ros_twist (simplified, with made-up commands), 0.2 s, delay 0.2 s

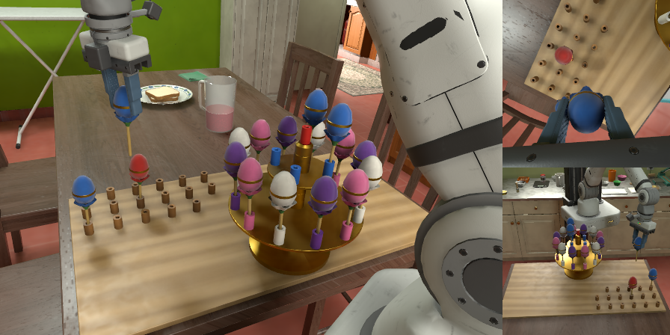R 649 -40 292, 2 -10 -99, -98 -17 0, 39. Base. Camera 77 297 535, 55 -68 -49, -75 -66 7

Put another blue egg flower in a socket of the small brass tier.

twist: {linear: {x: -0.093, y: -0.074, z: 0.042}, angular: {x: 0.00, y: 0.00, z: 0.00}}
gripper: {position: 0.035}
cmd_vel: {linear: {x: 0.000, y: 0.000}, angular: {z: 0.00}}
